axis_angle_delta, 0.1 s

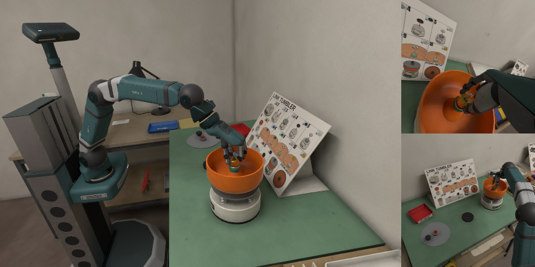R 635 -299 192, 7 10 -99, 78 -62 0, 3, tips 1 35 125, 29 62 125, 6 44 70. Camera 519 -873 575, 3 90 -44, 99 -7 -8

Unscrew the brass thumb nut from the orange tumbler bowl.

position: 0.1 0.0 0.0; rotation: -0.76 -0.62 -0.19 0.1; gripper: 0.4; thumb: -0.5 -0.2 0.0; index: 0.4 0.1 0.0; middle: 0.0 0.0 0.0
